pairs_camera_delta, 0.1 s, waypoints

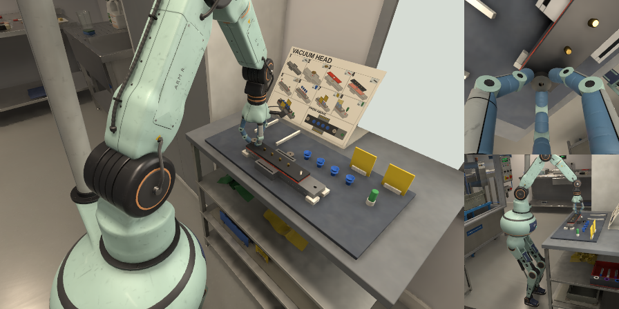R 81 -53 913, 2 78 62, -69 46 -56, 23, tips 0 -20 147, 16 9 148, -17 10 147. Base. Camera 597, -2 -79 -62

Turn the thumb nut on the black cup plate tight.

position x=+0 y=+0 z=+0 rotation rx=+0.0 ry=+1.1 rz=+1.0 grip=-18 thumb thumb_x=+0 thumb_y=+15 thumb_z=-7 index index_x=-18 index_y=-10 index_z=-11 middle middle_x=+16 middle_y=-9 middle_z=-9 | base forward=-1 left=+0 turn_left=+0.0
